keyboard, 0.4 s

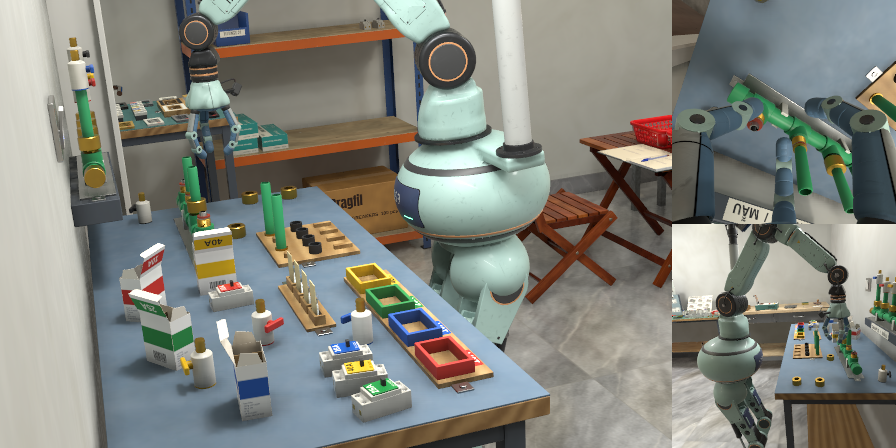R -299 413 1889, 0 100 0, 37 0 -93, 45, tips 0 -31 147, 26 16 146, -26 15 146. Base. Camera 574, -2 30 95, 100 8 0

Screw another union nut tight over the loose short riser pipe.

> d28 f37 w65 q16 x1
